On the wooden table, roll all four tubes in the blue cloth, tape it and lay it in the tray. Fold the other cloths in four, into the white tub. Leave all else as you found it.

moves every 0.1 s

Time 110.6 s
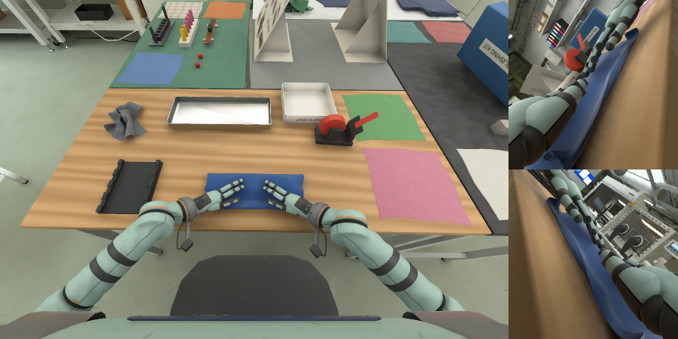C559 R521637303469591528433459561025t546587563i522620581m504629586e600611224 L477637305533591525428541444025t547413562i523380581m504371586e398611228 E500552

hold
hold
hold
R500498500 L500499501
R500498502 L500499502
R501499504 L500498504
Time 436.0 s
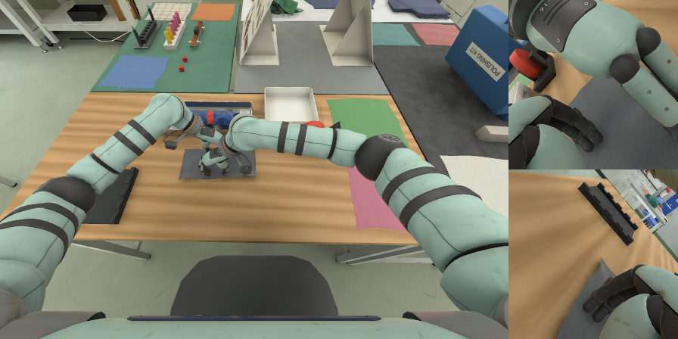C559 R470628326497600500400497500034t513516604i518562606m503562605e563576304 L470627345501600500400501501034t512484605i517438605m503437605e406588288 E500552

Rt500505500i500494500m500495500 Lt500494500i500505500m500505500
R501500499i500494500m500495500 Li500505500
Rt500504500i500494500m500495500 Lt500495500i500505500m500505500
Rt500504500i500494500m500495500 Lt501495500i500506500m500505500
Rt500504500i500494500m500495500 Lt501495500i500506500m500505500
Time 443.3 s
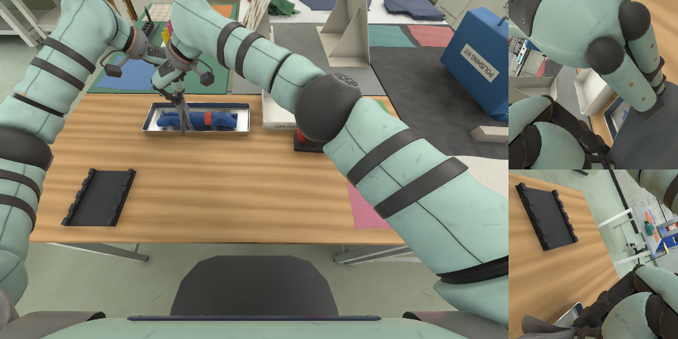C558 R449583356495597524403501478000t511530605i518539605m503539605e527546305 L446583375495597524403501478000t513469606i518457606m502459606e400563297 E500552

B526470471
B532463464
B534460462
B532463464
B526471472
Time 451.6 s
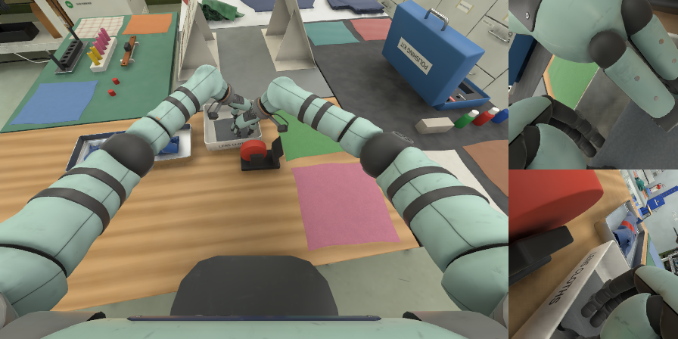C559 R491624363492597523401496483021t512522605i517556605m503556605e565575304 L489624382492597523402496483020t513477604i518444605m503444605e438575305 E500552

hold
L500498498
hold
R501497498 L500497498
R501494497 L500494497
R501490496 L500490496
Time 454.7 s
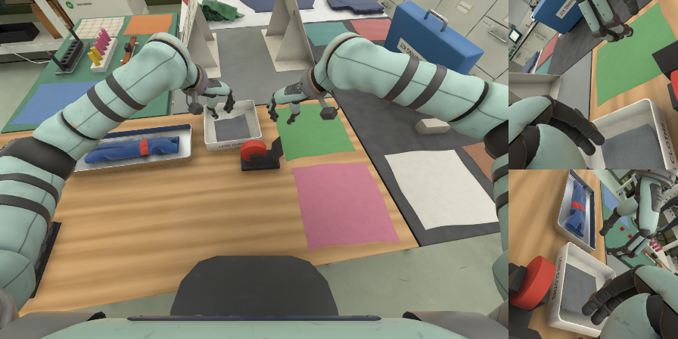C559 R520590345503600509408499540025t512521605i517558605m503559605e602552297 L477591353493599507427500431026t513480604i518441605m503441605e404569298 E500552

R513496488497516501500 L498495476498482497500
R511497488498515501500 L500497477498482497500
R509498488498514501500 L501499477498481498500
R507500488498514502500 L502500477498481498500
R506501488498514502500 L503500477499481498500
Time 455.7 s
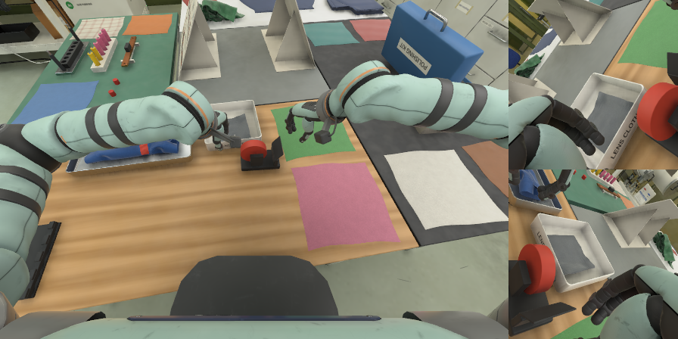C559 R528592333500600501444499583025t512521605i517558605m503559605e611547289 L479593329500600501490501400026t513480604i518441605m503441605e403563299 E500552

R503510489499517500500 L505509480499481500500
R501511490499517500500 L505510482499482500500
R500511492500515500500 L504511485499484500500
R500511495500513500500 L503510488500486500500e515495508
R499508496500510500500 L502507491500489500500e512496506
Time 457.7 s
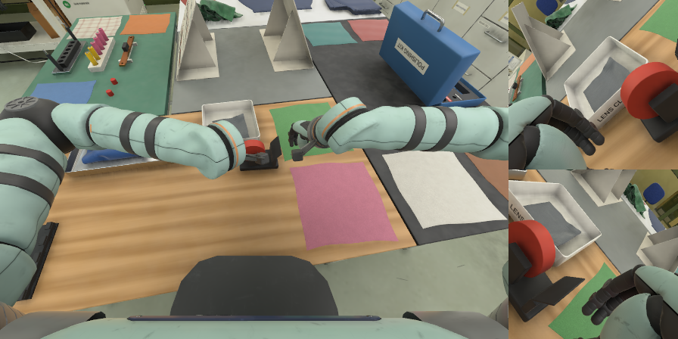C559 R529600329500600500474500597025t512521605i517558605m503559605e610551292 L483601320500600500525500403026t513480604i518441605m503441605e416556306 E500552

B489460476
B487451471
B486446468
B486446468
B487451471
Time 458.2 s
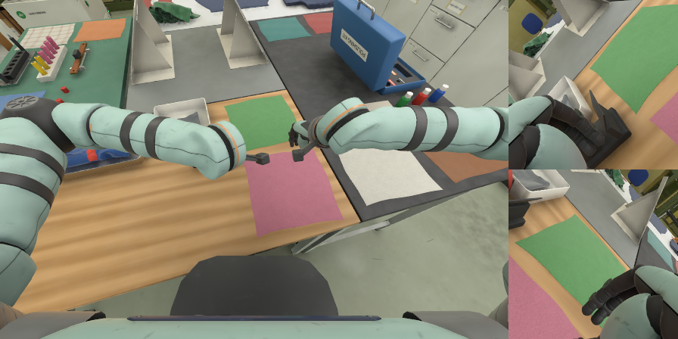C559 R527600329499600500474500597025t512521605i517558605m503559605e607551292 L482601320499600500525500403026t513480604i518441605m503441605e413556306 E500552

B489461476
B493474483
B497488492
hold
hold
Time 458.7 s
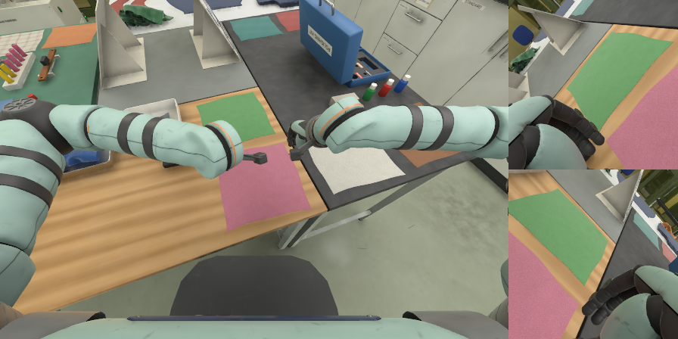C558 R527600329499600500474500597025t512521605i517558605m503559605e605552293 L481601320499600500525500403026t513480604i518441605m503441605e412556306 E500552

hold
hold
hold
hold
hold
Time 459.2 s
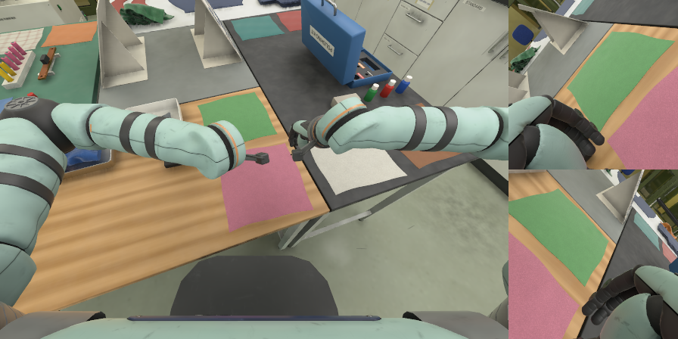C558 R528600329499600500474500597025t512521605i517558605m503559605e607551292 L482601320499600500525500403026t513480604i518441605m503441605e413556306 E500552

hold
hold
R499502499 L500502498
R500506498 L501506497
R500513497 L500512495
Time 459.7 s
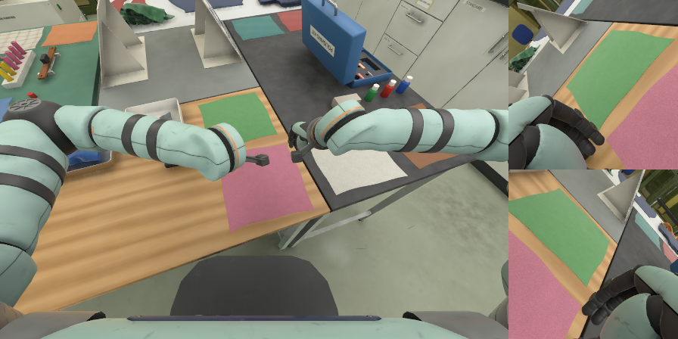C558 R528602329500600500474500597025t512521605i517558605m503559605e608553292 L482602320500600500525500403026t513480604i518441605m503441605e414557306 E500552

R499520497 L500519494
R499526497501500500500 L500524493
R499528496 L500527493e500528492
R499528496 L501527493501500500500
R499526497501500500500 L500525493
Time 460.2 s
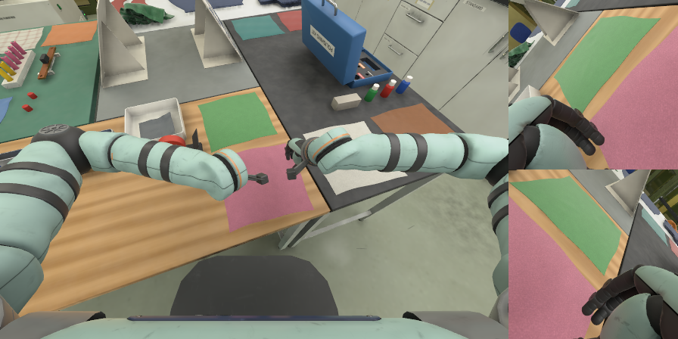C559 R527616327500600501474499597025t512521605i517558605m503559605e607563290 L482616317499600501525501403026t513480604i518441605m503441605e415569303 E500552

R499523497 L500522494
R499519498 L500519495
R499514499 L500515497
R500511499 L500511498
R500507499 L500507498
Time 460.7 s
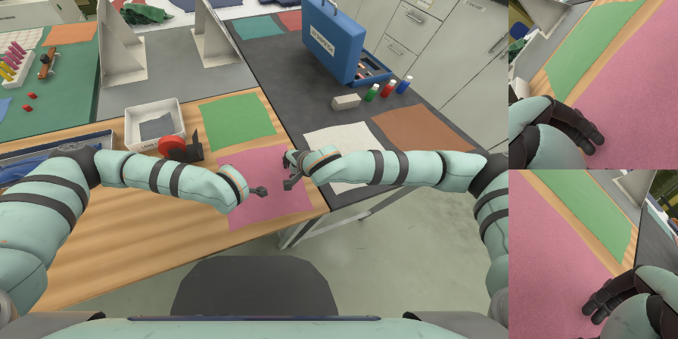C559 R527627327500600501474499597025t512521605i517558605m503559605e606570288 L483627315499600501525501403026t513480604i518441605m503441605e415577300 E500552

R499504499 L500503498
L500500499
R500499499
Rt501499500 Lt500501500
hold
Rt501504500i500498500m500497500 Lt500497500i500502500m500502500
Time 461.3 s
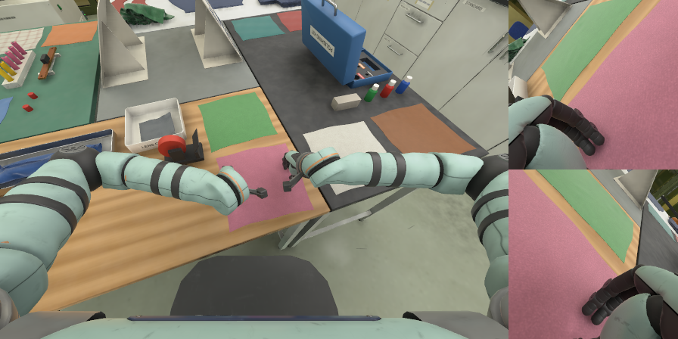C558 R527628327500600501474499597025t512521605i517558605m503559605e606571288 L483628315500600501525501403026t513480604i518441605m503442605e415578300 E500552

Rt501506500i500496500m500495500 Lt500496500i500504500m500504500
Ri500496500m500495500 Lm500504500
R499499500t500506500i500495500m500495500 Lt500496500i500504500m500504500
Rt500505500i500495500m500495500 L499500500t500496500i500504500m500504500
Rt500505500i500495500m500495500 Li500504500m500504500
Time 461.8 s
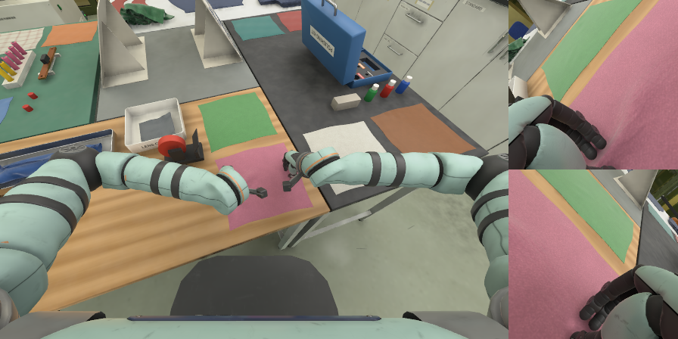C558 R527628327500600501474499597011t513528605i517552605m503551605e606571289 L483628316500600501525501403016t512476604i518447605m503447605e415578300 E500552

Rt500506500i500495500m500494500 Lt500496500i500504500m500505500
Rt500506500i500495500m500494500 Lt500496500i500504500m500505500
Rt500506500i500495500m500494500 Lt500495500i500504500m500505500
Rt500506500i500495500m500494500 Lt500495500i500505500m500505500
Rt500507500i500495500m500494500 Lt501495500i500505500m500505500
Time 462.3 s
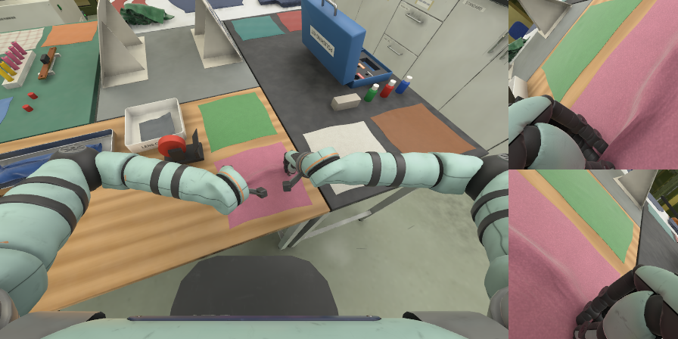C558 R527628327500600501474499597000t513535605i518545606m503543606e606571289 L483628316500600501525501403005t512471605i518453605m503454605e415578300 E500552

Rt500507499i500494499m500494499 Lt501495500i500505500m500505500
Ri500493498 Lt501494500i500505500m500505500
Rt501510497i500494498 Lt500494500i500506499m500505500
Rt502518494i499490496m501495498 Lt500498499i500507498
Rt503526489i498485493m501493496 Lt501492498i499506498m500503499
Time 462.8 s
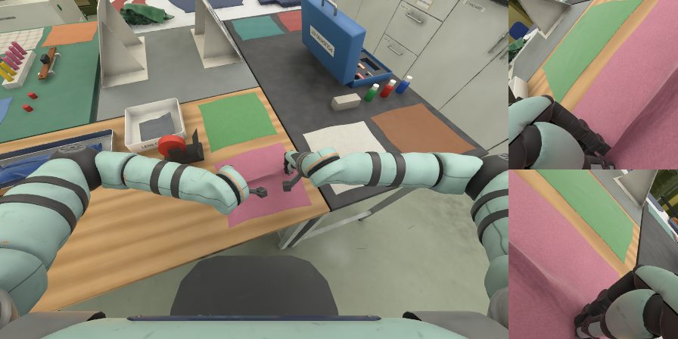C558 R527628327500600501474499597000t512538605i519543606m503539605e606571289 L483627316500600501525501403000t512470606i518456606m503459606e415577300 E500552

Rt503526488i497484492m501492495 Lt502483494i499511496m501506497
Rm501493496 Lt503475490i498515493m501508495
Ri498485493 Lt503473488i498517492
hold
hold
Rt502523489 Lt503474489
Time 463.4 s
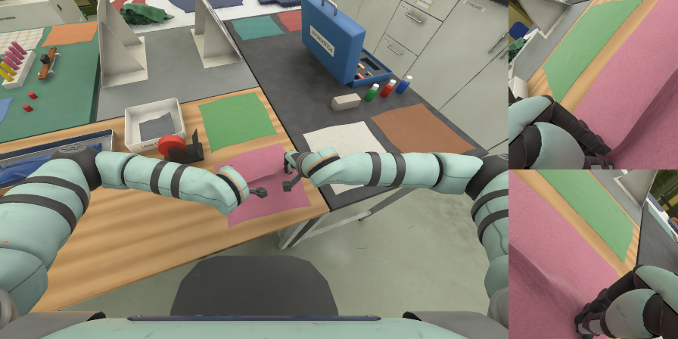C558 R527628327500600501474499597000t513540604i518544606m506539605e606571289 L483628316500600501525501403000t512469605i517457606m503459606e415577300 E500552

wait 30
R499499500 L499501500
R499499501
L499501500
hold
L499501500
R499499501 L499501501
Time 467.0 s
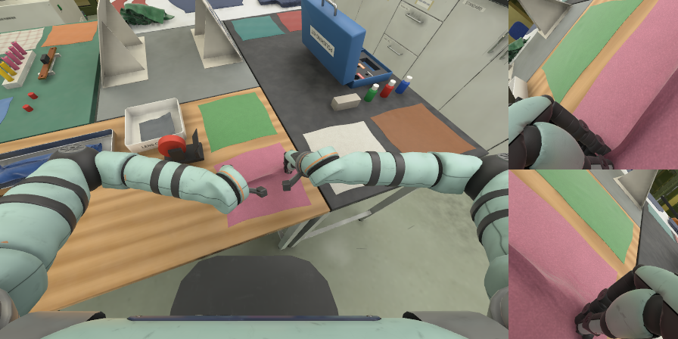C558 R527628328500600501474499597000t513540604i518544606m506539605e605571289 L482628316500600501525501403000t512469605i517457606m503459606e415577300 E500552

hold
hold
R500499500 L499501500
hold
hold
R499499500
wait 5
R500497500 L499498500
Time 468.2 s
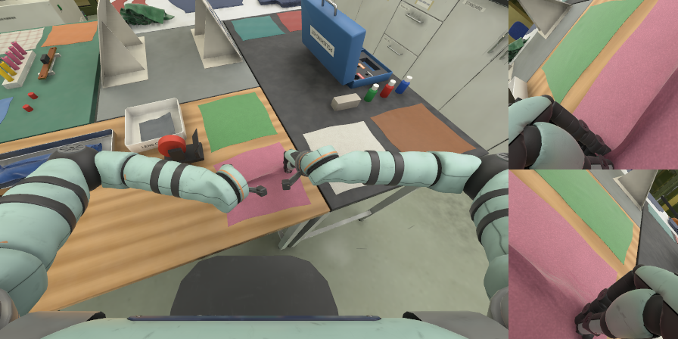C558 R527628328500600501474499597000t513540604i518544606m506539605e605571289 L482627317500600501525501403000t512469605i517457606m503459606e414577300 E500552

R499494501 L499495501
R499489501 L499490501
R499484501e499489505 L499485501501500500500
R499484502e499489505 L499484501
R499487501e499492504 L499486501
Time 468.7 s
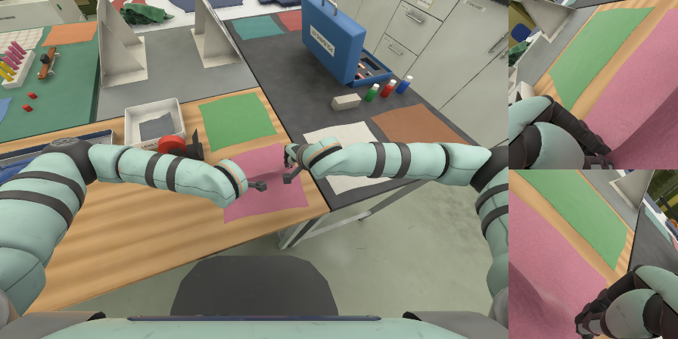C558 R527622330500600501474499597000t513540604i518544606m506539605e605567290 L482622317500600502525502403000t512469605i517457606m503459606e414574301 E500552

R499491500t499499500i500498499m497503500 L499491501
R499494500t499496499m497504500 L499494501
Rt499496500i500498500m497504501
Rt499498499m499502501
Rt500501499i500496499
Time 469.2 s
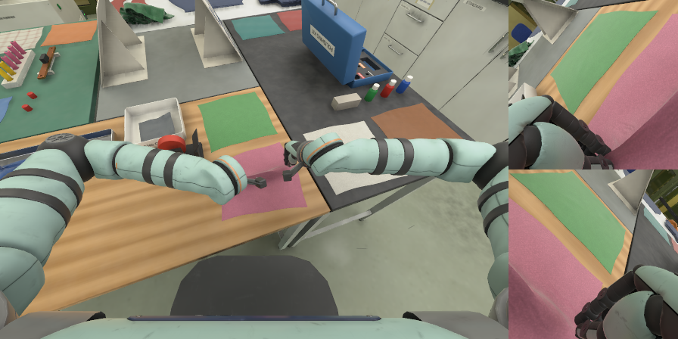C559 R526620330500600501474499597000t512537604i519544606m503541606e605565291 L482620318499600502525502403000t512469605i517457606m503459606e414572301 E500552

hold
Rm500499500
Rt500502499i499497499
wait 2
Rm500500499
Rt500503499
R500499499t500501499i500499500m500502500
R500500499t500492500i501508501m500509501
R499502499t500482501i501516501m499516501
R499503499t500479500i500518500m500515500
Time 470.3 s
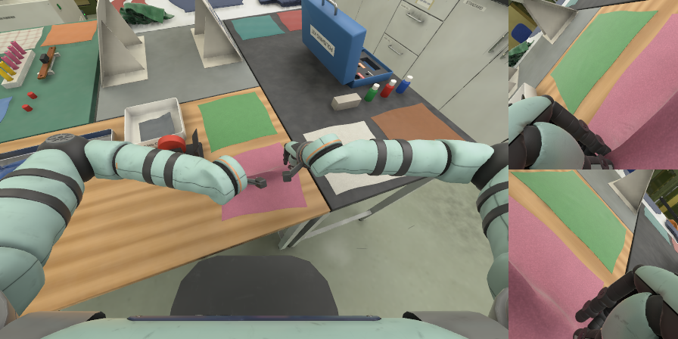C559 R526621330500600501474499597012t512527604i519552608m502551606e605566291 L482620318499600502525502403000t512469605i517457606m503459606e414572301 E500552

R499505498t500485500i499515499m501512499
R498506497i499508499m501508500
R498505498i499502499
R499504498
R499502498499500500500t501501501m500501500
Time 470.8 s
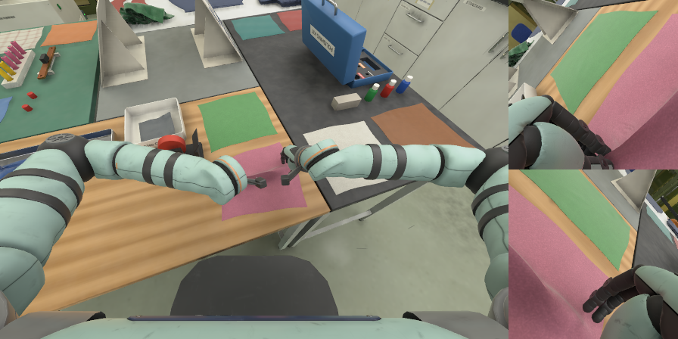C559 R526624329500600501474499597033t512516604i518562606m503562606e605568290 L482620318499600502525502403000t512469605i517457606m503459606e414572301 E500552

R499501499
hold
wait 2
R500499499
R500501499
R500503499
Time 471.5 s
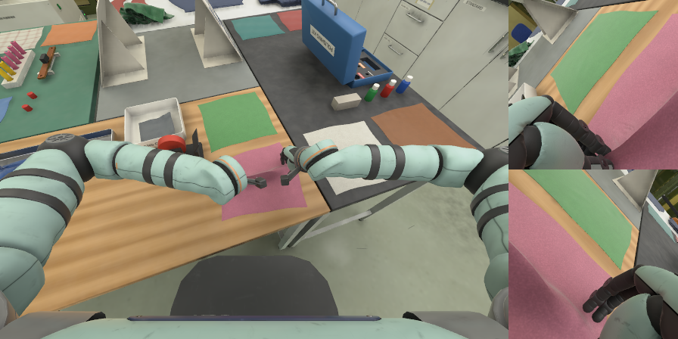C559 R526625329500600500474500597032t513517605i518562606m503562606e604569290 L482620318499600502525502403000t512469605i517457606m503459606e414572301 E500552

R499504499
R499505499
R500504499
R500502499
hold
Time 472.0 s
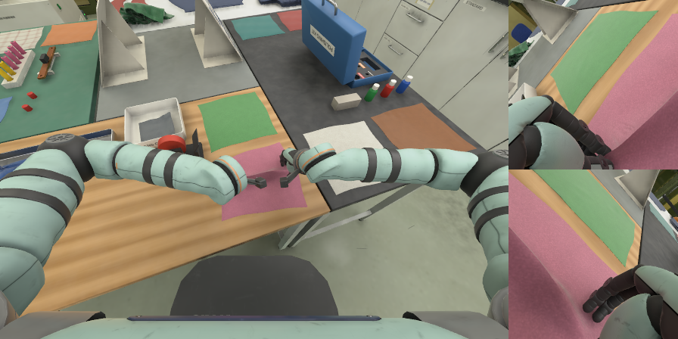C559 R526628329500600500474500597032t513517605i518562606m503562605e604571290 L482620318499600502525502403000t512469605i517457606m503459606e414572301 E500552

hold
Rt500505500i500494500m500495500
hold
Rt500505500i500494500m500495500
Rt500505500i500493500m500495500
Rt500505500i500493500m500495500
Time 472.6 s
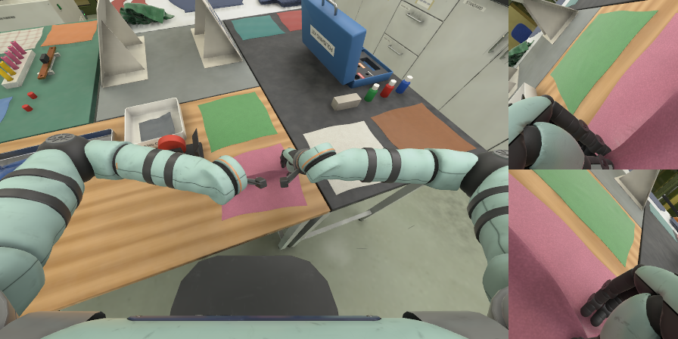C559 R526628329500600500474500597021t513522605i518556606m503556605e604571290 L482620318499600502525502403000t512469605i517457606m503459606e414572301 E500552

Rt500505500i500493500m500495500
Rt500505500i500493500m500495500
Rt500505500i500493500m500495500
Rt500505500i500492500m500494500
Rt500506500i500492499m500494500
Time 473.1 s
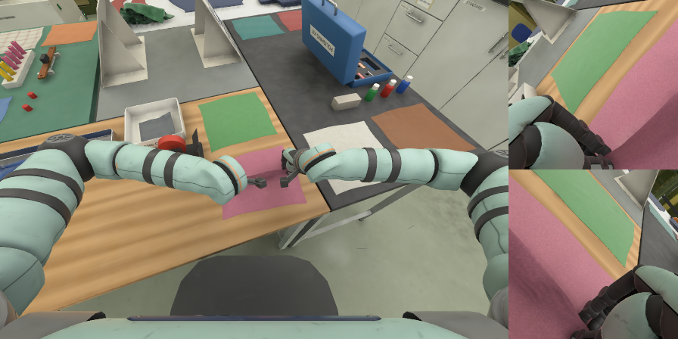C559 R526628329499600500474499597006t513529605i518546606m503548606e604571290 L482620318499600502525502403000t512469605i517457606m503459606e414572301 E500552

Rt500506500i500492498m500494500
Rt500506499m500494499
Rt500502499m500494499
Rt500504499m500498500
Rt501513496i498492497m500497498
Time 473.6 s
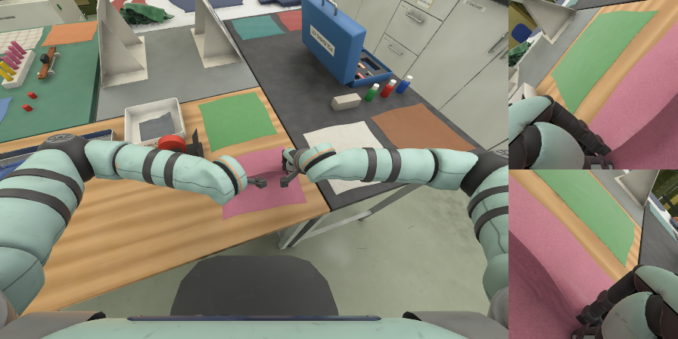C559 R526628329500600500474500597000t513530605i519541605m503542606e604571290 L482620318499600502525502403000t512469605i517457606m503459606e414572301 E500552

Rt502521492i497487494m501495496
Rt503526489i497483492m501493496
hold
R499500500
hold
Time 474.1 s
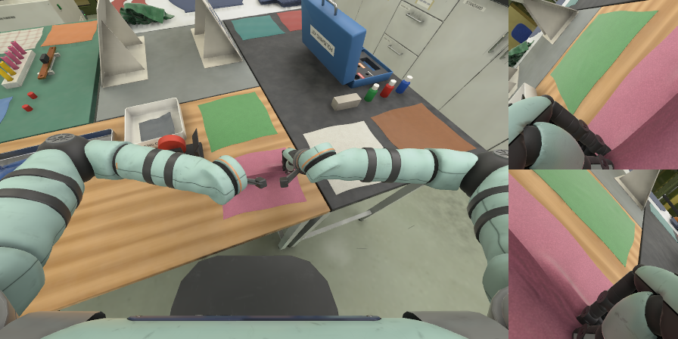C559 R525628329500600500474500597000t513532605i518541605m504541605e604571290 L482620318499600502525502403000t512469605i517457606m503459606e414572302 E500552

hold
R500500500
hold
hold
R500500501
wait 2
R499500500
hold
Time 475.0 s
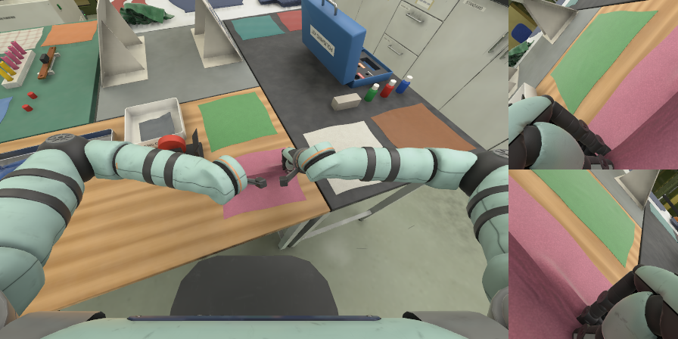C559 R525628330499600500474500597000t513532605i518541605m504541605e604571290 L482620318499600502525502403000t512469605i517457606m503459606e414572302 E500552

hold
R500500500
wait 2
R500498499
R500495500
R500489500501500500500
R500484499
